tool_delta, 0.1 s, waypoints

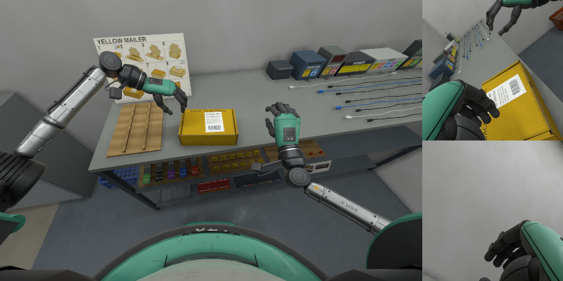R 200 340 359, -5 40 91, -1 -92 40, 22, tips 15 28 124, 21 65 126, 4 65 125, -12 66 121, -28 68 110. L -131 355 404, 21 98 4, -96 22 -15, 32, tips 15 -24 124, 21 -70 126, 4 -70 125, -12 -71 121, -27 -73 109. Base. Head 0 50. Camera 1360, 0 80 59, 100 0 0

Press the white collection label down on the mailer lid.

R500500500500500500501t500500501i500499500m500499500r500499500l500499500 L491521487504500498501t500500501i500500500m500500500l500499500 B500500500 E501500
